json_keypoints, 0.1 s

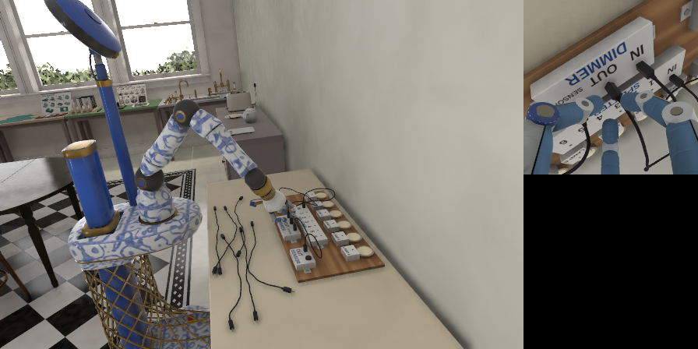R 575 -138 89, 47 30 -83, 68 49 55, 22, tips 0 -17 145, 18 10 146, -17 9 146. Base. Camera 347 -1290 750, 12 92 -38, 98 -16 -9
{"arm": {"points": [518.6, -173.8, 189.0, 560.5, -148.5, 77.4, 588.9, -128.0, 100.6], "thumb": [0.0, -17.1, 145.5], "index": [18.2, 9.7, 146.0], "middle": [-17.0, 9.1, 146.0]}, "base": [0.0, 0.0, 0.000]}

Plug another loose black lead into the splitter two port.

{"arm": {"points": [496.3, -197.1, 228.9, 534.5, -177.9, 114.4, 564.0, -151.3, 138.0], "thumb": [0.0, -20.3, 146.2], "index": [18.6, 10.1, 146.0], "middle": [-19.0, 10.5, 146.0]}, "base": [0.1, 0.0, 0.000]}
